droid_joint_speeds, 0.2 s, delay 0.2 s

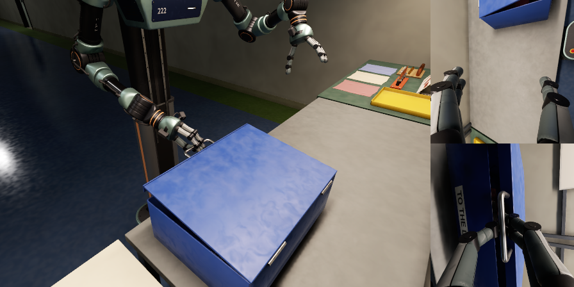R joints -37 5 113 55 -19 -48, 403 -190 1010, 86 28 -44, 46 -1 89, 0, tips 0 -4 144, 12 1 147, -12 0 145. L joints 5 45 123 54 -86 22, 501 299 1195, 45 -26 -85, -88 0 -47, 126, tips 0 75 146, 12 -74 147, -12 -74 147. Torso joints 944. Base. Camera 895 -668 1458, -56 63 -54, 75 66 0

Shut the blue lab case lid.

[0.07, 0.01, -0.14, 0.17, 0.03, -0.17, 1.00, 0.000, 0.000, 0.000, 0.000, 0.000, 0.000, 0.000, 0.000, 0.000, 0.03, -0.05, -0.02, -0.03, -0.04, -0.03, 0.00, 0.000, 0.000, 0.000, 0.000, 0.000, 0.000, 0.000, 0.000, 0.000, 0.000, 0.000, 0.000, 0.00]
